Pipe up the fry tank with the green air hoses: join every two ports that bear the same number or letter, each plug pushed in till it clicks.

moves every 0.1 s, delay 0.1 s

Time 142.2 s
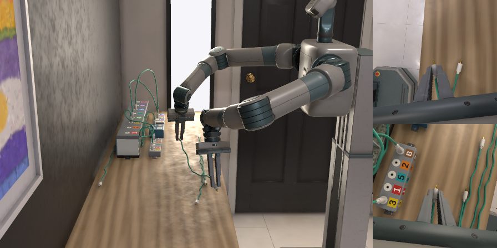C517 R491691813495595532599500516012e543595851 L529691669507595469403500478012e558603618

R519470493482500497500 L533471507517500503500
R517476495486500498500 L528477506514500502500
R513483496490500498500 L521483505510500502500
R508490498494500499500 L512490503506500501500
R503495499
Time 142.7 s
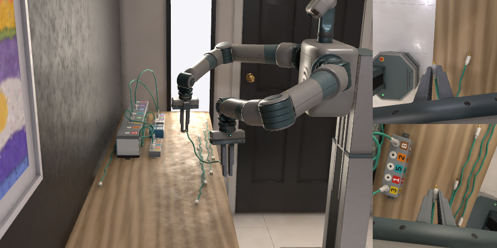C517 R497681811498599512599500516012e551590865 L540681671502599489402499478012e571599603

L502498500
hold
hold
hold
hold
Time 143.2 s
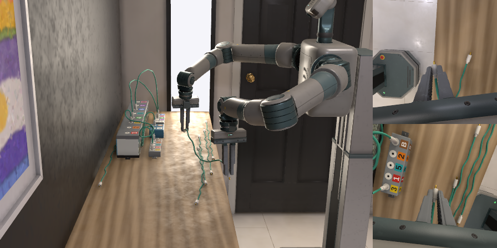C517 R497681811498599510599500516012e552590867 L541681672502599490402500478012e573598601

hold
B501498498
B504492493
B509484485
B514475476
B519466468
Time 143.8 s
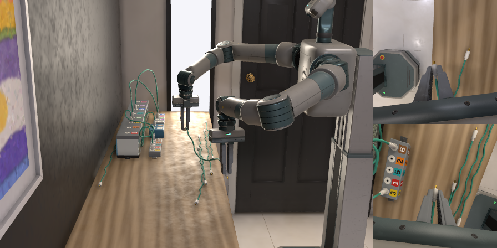C517 R498680816498599511599500514012e553590872 L538681676502600491402500480012e568598606

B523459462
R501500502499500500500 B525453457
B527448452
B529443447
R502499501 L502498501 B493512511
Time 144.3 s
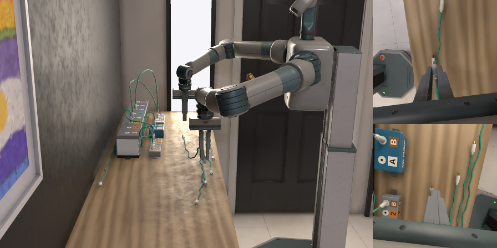C517 R498681863500599510600500499000e561590909 L517681718501600490400500495012e537598644

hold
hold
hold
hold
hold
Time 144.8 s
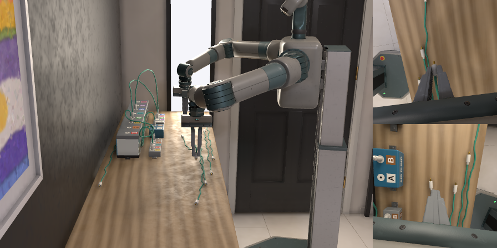C517 R496679860500599511600500497000e560588908 L512682715501600491400500497012e534598640

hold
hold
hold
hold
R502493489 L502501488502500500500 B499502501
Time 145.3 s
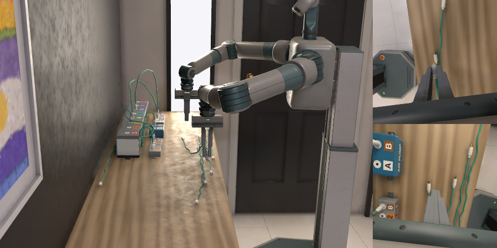C517 R499683862500600508600500501000e561590905 L520680717501599488400500493012e541598641

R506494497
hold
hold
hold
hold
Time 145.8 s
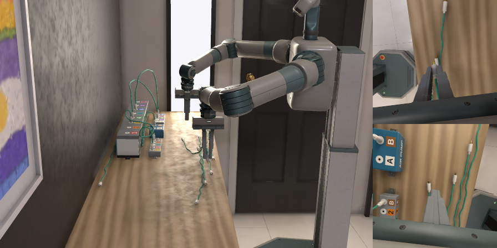C517 R500680857499599510600501501000e562590905 L522680713500600490400499493012e542598639

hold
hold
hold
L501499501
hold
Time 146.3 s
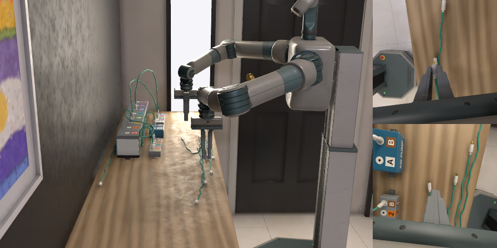C517 R499681858500600510600500501000e562590905 L521680713501599490400500493012e542598639

R500501500500500500522
R501502498503500500500
R501505496506499500500
R500511492511497500500
R498517489516495500500
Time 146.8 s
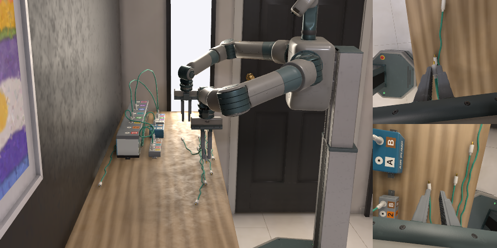C517 R499682858500599512600500502022e560590904 L521681714501599490400500493012e541598640

R497521485520494501500
R496523485522494501500
R496523484523494502500
R496522484523494502500
R497521484522494502500
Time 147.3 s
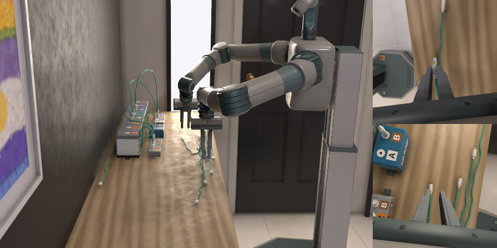C517 R498690853497593537600499509022e549594889 L521681714501599490400500493012e541598640

R497519485520494503500
R497515488516495503500
R498511491512496502500e487511467
hold
hold
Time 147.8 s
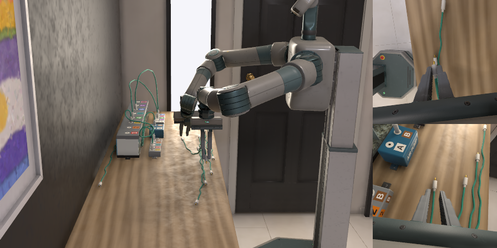C517 R496698847491580560599499516022e539601870 L521681713501599490400500493012e541598640

hold
hold
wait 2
R501500502
R502500502
hold
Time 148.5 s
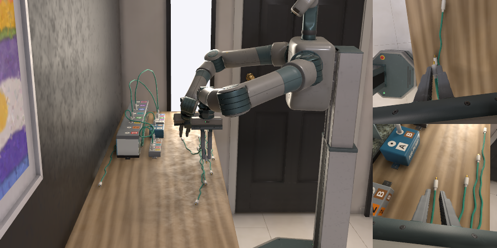C517 R496699846490578562599499517022e539601868 L521681713501599490400500493012e541598640

hold
hold
R501500502
R500503508502500501500
R499506516505499501500
R498512525507499502500
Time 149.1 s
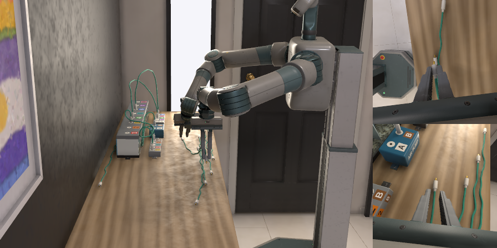C517 R496699847490578562599499517022e539601868 L521681713501599490400500493012e541598640

R497515529509498502500
R498517525507499502500
R498516517
R500513509502500501500
R500510505
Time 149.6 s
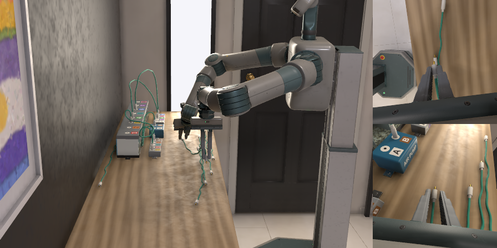C517 R494706857488571569598500518022e539606868 L521681713501599490400500493012e541598640

hold
hold
hold
R501501501500500500478
hold
hold
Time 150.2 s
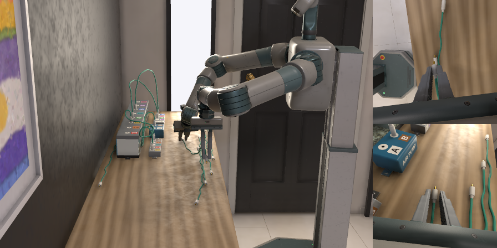C517 R494708857487571570598500518022e540608867 L521681713501599490400500493012e541598640

hold
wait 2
R502496499498500500500
R502491498496500500500
R502481497490500499500
R502470496484500497500e509469532
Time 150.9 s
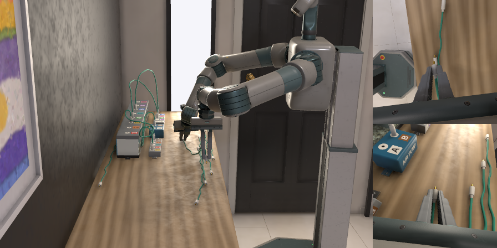C517 R494707857487571569598500518013e540607868 L521681713501599490400500493012e541598640

R502461495479500496500e514462541
R502456495476500496500
R502458494477500496500
R502462494478500496500
R503467493480500496500
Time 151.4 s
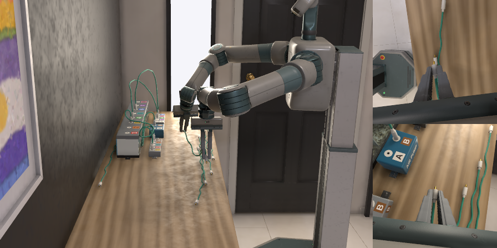C517 R495693855491588547598500518013e546594884 L521681713501599490400500493012e541598640

R502470494482500497500
R502476495486500498500
R502482496489500498500
R502489498
R501495499
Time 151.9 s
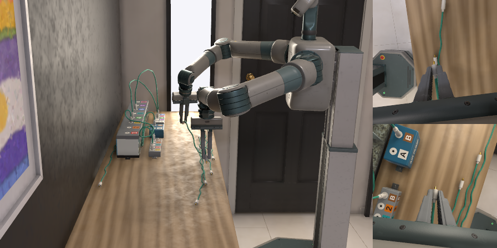C517 R495682853495596527598500518013e553588895 L521681714501599490400500493012e541598640

hold
hold
hold
B500499499
B503495495
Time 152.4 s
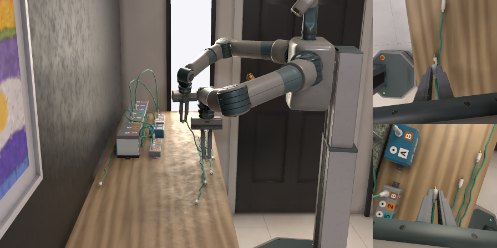C517 R495681852496597523598500518013e553588896 L521681714501599490400500493012e541598640

B508486486
B514475476
B520465467
B524457459
B527450453
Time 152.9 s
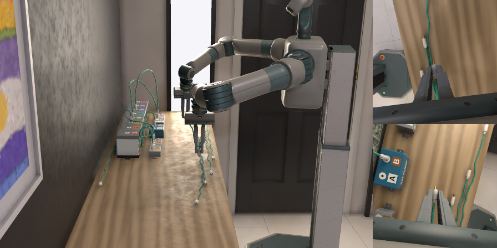C517 R498681877498597524599500510013e558588912 L512681737500600490400500501012e529598658

B529445448
B530442445
B530442444
B530443446
B529447449
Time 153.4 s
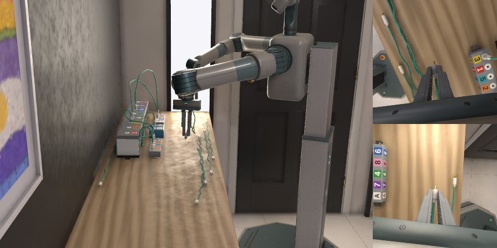C517 R513681937502597523600500490013e578588958 L499681797498599490402500521012e500598714

B526452453
B522459459
B518467468
B513477477
B507487487
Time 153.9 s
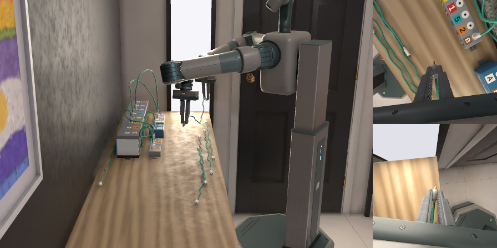C517 R531681978506597522597500476013e602587993 L497681841496599490406500535012e485598765

R499497496501500500500
hold
hold
hold
hold
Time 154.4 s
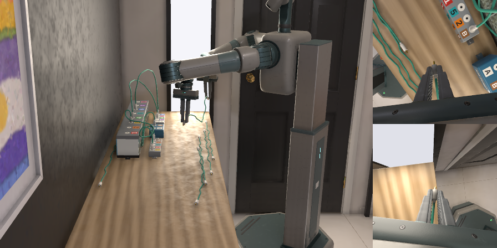C517 R534680983506597523597500474013e605587998 L497681847496599491407500537012e484598771

hold
hold
hold
hold
hold
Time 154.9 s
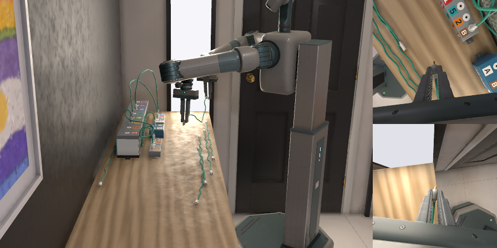C517 R534681984506597523597500474013e605587998 L497681847496599490407500537012e483598772

hold
hold
R497500497498502501500 L501498504501498500500
R493500494496504501500 L500497508503495499500
R485502490493508503500 L499495517507490498500
R477503486490511504500 L497494525510485497500
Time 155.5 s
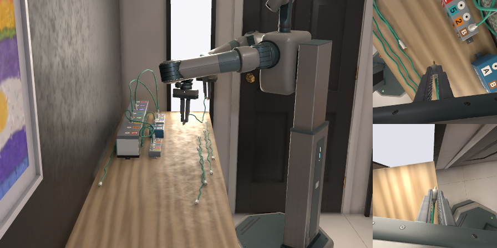C517 R533681983506598521596500472013e605588997 L497680848496600491406500535012e483598772

R471504482487514506500 L496492531513482497500
R467504480485515507500 L495491534514480497500
R465505479485516508500 L494490535515479498500
R464504479485517509500 L494490536515479498500
R463504479485517509500e489515492 L494490536515479499500
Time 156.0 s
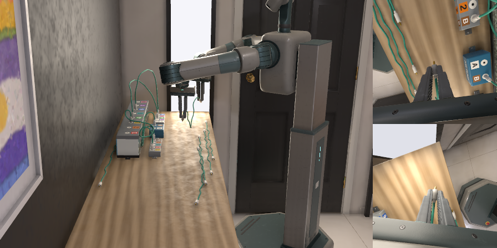C517 R520683975501600501588500453013e601593995 L494677862500600509400500509012e484600772

R463503480486517510500 L493490536515479500500
R462503479486517511500 L493491536515478502500
R462503480487517512500 L492491537516478503500
R462503480487517513500 L492492536515479503500
R462503481488517513500 L492493536515479504500
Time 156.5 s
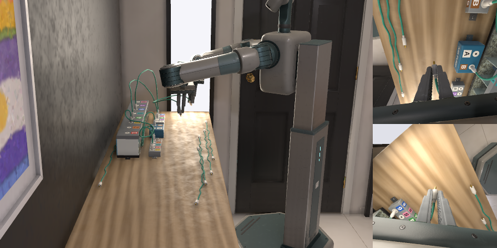C517 R504685967485598484575500433013e597600992 L491674876493596529402500478012e484603773

R461503481488517513500 L491493536515479505500e499513516
R461502482489517514500 L491494536514479506500
R461503483490517514500 L489492535514479507500
R461502483491517515500 L490492535513479507500
R462504485491517515500e497520492 L490492534513478508500
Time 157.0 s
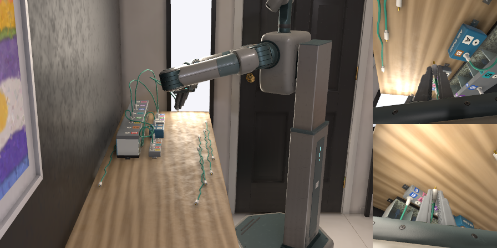C517 R490686960465590475558500419013e596608990 L487672889478588541412500453012e483609779

R462505487492517516500e495520491 L490492533513478509500
R462508490493516516500 L490493533512478510500
R463510492494515516500 L489492533511479511500
R463512493495514514500 L489492532510479511500
R463512495496512512500 L489492531510479512500
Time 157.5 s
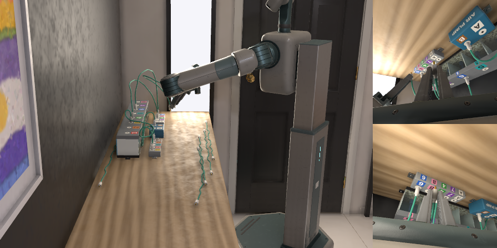C517 R472690955440577477536500407013e595616986 L481669904452576544432500427012e484618793

R463510495497508508500 L489492530509479512500
R464509495499505505500 L490492528508480512500e511518554
R469505495 L492493523506483510500
R477504496 L494494517505487508500
R487501497 L497495510503492505500
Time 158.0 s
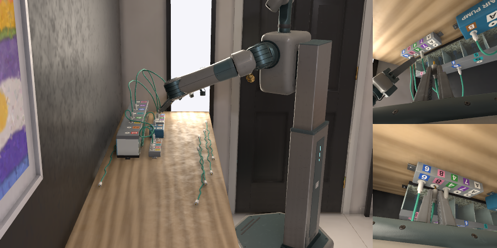C517 R458694953432570480528500404013e587623977 L477667916430562536454500411012e488627813

hold
hold
hold
R501499500
hold
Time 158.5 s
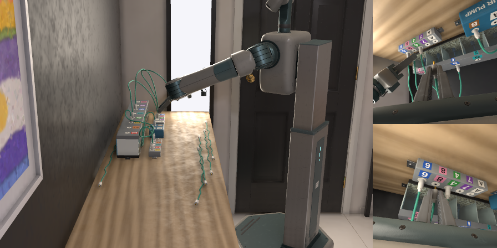C517 R455695952431570481527500404013e584624974 L476666917427559533459500409012e489628819

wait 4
R501498498
hold
hold
R501498499
R501498499
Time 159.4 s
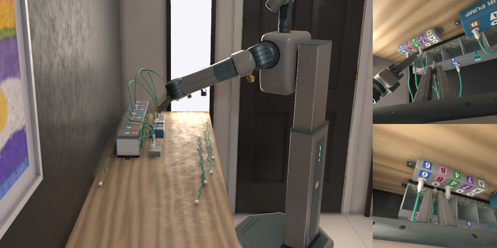C517 R455695952431570481527500404013e583624974 L476666918427559533459500409012e489628819

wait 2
R501500499
R501503500500500499500
R501505500
R502505499
R502506499500500499500
R502506499
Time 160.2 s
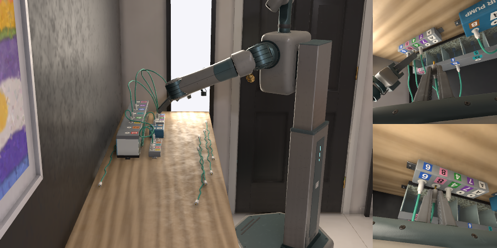C517 R455696952432571480527500404013e583625973 L476666917427559533459500409012e489628819

hold
R502504499
hold
hold
R503508500501500498500
R504512500501500497500
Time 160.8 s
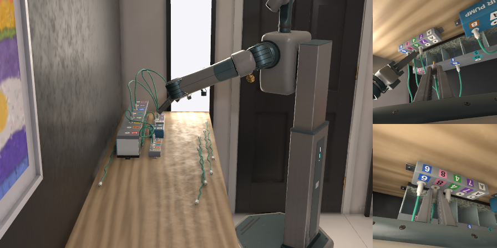C517 R455697952432571480527500404013e583625973 L476666917427559533459500409012e489628819

R504516500501500496500
R505519500501500496500
R506523501501500495500
R507527501501500494500e491505488
R508531501502500493500e490505487
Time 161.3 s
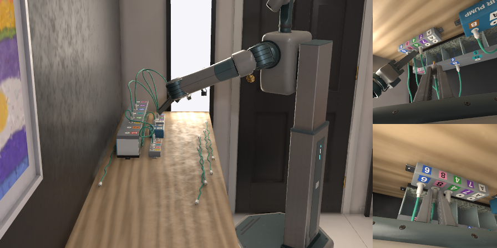C517 R455698952432571480528500404013e582626971 L476666917427559533459500409012e489628819

R509532501502501492500e490506486
hold
R509530501
R507523501501500494500
R505515500501500496500
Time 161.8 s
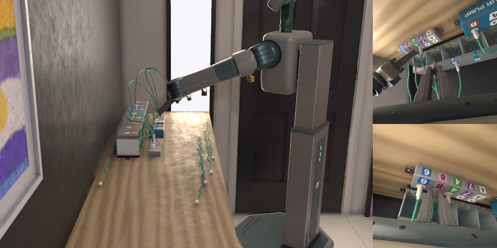C517 R455699952432571481527500404013e581626970 L477666917427559533459500409012e489628819

R503506499500500498500
R501499499500500500500
R501497499
hold
R501497499
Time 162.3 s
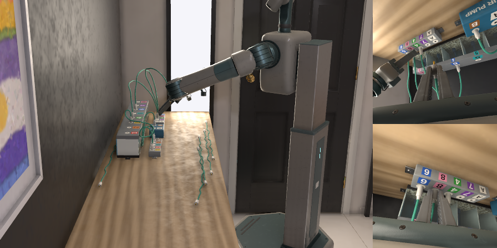C517 R455699952432571481527500404013e582626972 L476666918427560533459500409012e489628819

hold
hold
hold
R501497499500500501510
hold
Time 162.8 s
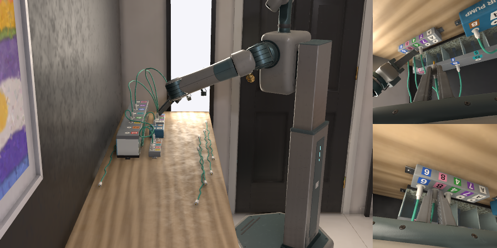C517 R455699952432571481527500404018e582626972 L476666918427559533459500409012e489628819

hold
hold
R503499499
R505496500
R509491501
R514485502
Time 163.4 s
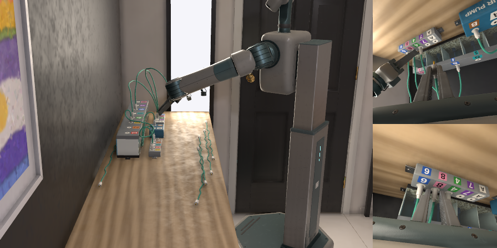C517 R455699952432571481527500404023e583626972 L476666917427559533459500409012e489628819

R520478503
R526470503e521483526
R531462502e525477530
R535456501e529474532
R535454504 L501499503
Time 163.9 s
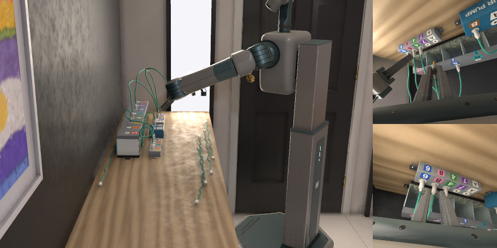C517 R463690954432571481527500404023e590620982 L476666918427559533459500409012e489628819

R533457511 L502500510500502501500
R527463525 L502501523500505501500
R519471540 L500503538500508500500
R512478551 L491504546500511500500e501492518
R508483557 L478504547500513500500e498488512
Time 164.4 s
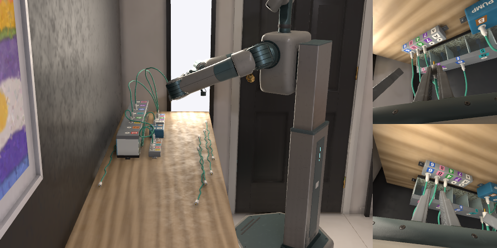C517 R474674961432571481527501404023e602611993 L476667924428559536455500411012e490628822

R506486552 L464504541500515500500e495485503
R505489540 L452503535500515500500e493485497
R503492525 L445502531501515500500e493485496
R502495512 L442503529501515500500e493483498
L441503529501515500500
